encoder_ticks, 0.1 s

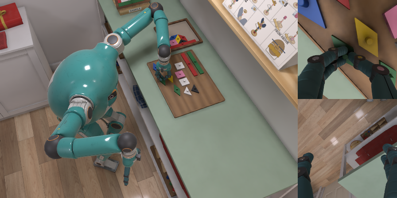R joints 37 124 8 92 -56 104 106, 407 -452 247, 0 0 -100, 0 100 0, 126, tips 0 -75 146, 12 74 147, -12 74 147. L joints 117 87 -84 133 -80 80 71, 388 223 33, 0 0 -100, 100 -2 0, 1, tips 0 10 146, 12 -8 148, -12 -9 147. Torso joints 374. Base. Camera 620 -884 1443, -16 54 -82, 96 26 -1
2466,3463,2135,3089,1407,3226,3252,126,0,-75,146,12,74,147,-12,74,147,3384,3035,1092,3565,1138,2962,2851,1,0,10,146,12,-8,148,-12,-9,147,374,0,0,2048

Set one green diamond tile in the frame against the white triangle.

2465,3463,2135,3089,1407,3226,3252,126,0,-75,146,12,74,147,-12,74,147,3387,3036,1095,3564,1144,2966,2850,0,0,7,145,12,-4,147,-12,-8,147,373,0,0,2048
